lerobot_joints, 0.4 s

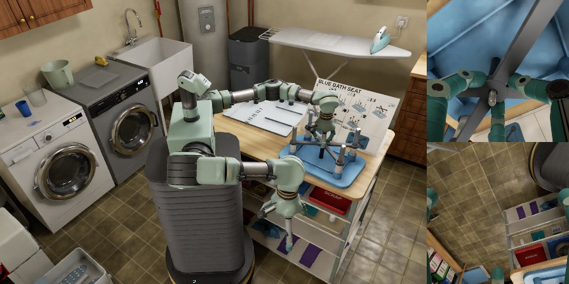R joints 3 134 -7 110 -75 89 74, 334 -457 1112, 0 0 -100, 0 100 0, 142, tips 0 -82 147, 71 41 147, -71 41 147. L joints 91 17 -84 62 -131 117 142, 621 114 957, 1 -2 -100, -73 69 -2, 30, tips 0 20 145, 21 -12 146, -21 -12 146. Torso joints 330. Base. Camera 188 -1056 1952, -6 78 -63, 100 1 -9
{"right_j1.pos": 3.1, "right_j2.pos": 133.7, "right_j3.pos": -6.6, "right_j4.pos": 110.2, "right_j5.pos": -74.6, "right_j6.pos": 88.7, "right_j7.pos": 74.4, "right_grip.pos": 100, "right_thumb_x.pos": 0.0, "right_thumb_y.pos": -81.8, "right_thumb_z.pos": 146.7, "right_index_x.pos": 70.7, "right_index_y.pos": 40.8, "right_index_z.pos": 146.7, "right_middle_x.pos": -70.7, "right_middle_y.pos": 40.8, "right_middle_z.pos": 146.7, "left_j1.pos": 91.4, "left_j2.pos": 16.9, "left_j3.pos": -83.8, "left_j4.pos": 61.8, "left_j5.pos": -130.7, "left_j6.pos": 116.9, "left_j7.pos": 142.4, "left_grip.pos": 21, "left_thumb_x.pos": 0.0, "left_thumb_y.pos": 20.5, "left_thumb_z.pos": 145.2, "left_index_x.pos": 20.6, "left_index_y.pos": -12.2, "left_index_z.pos": 145.8, "left_middle_x.pos": -21.0, "left_middle_y.pos": -12.1, "left_middle_z.pos": 145.5, "t1.pos": 329.7, "forward.pos": 0.0, "left.pos": 0.0, "turn_left.pos": 0.0}

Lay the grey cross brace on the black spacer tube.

{"right_j1.pos": 3.0, "right_j2.pos": 133.7, "right_j3.pos": -6.6, "right_j4.pos": 110.1, "right_j5.pos": -74.6, "right_j6.pos": 88.7, "right_j7.pos": 74.4, "right_grip.pos": 100, "right_thumb_x.pos": 0.0, "right_thumb_y.pos": -81.8, "right_thumb_z.pos": 146.7, "right_index_x.pos": 70.7, "right_index_y.pos": 40.8, "right_index_z.pos": 146.8, "right_middle_x.pos": -70.7, "right_middle_y.pos": 40.8, "right_middle_z.pos": 146.8, "left_j1.pos": 91.3, "left_j2.pos": 17.0, "left_j3.pos": -83.7, "left_j4.pos": 62.0, "left_j5.pos": -130.7, "left_j6.pos": 116.9, "left_j7.pos": 142.4, "left_grip.pos": 25, "left_thumb_x.pos": 0.0, "left_thumb_y.pos": 24.3, "left_thumb_z.pos": 145.5, "left_index_x.pos": 23.5, "left_index_y.pos": -13.7, "left_index_z.pos": 146.3, "left_middle_x.pos": -24.0, "left_middle_y.pos": -13.5, "left_middle_z.pos": 145.9, "t1.pos": 329.7, "forward.pos": 0.0, "left.pos": -0.1, "turn_left.pos": 0.0}
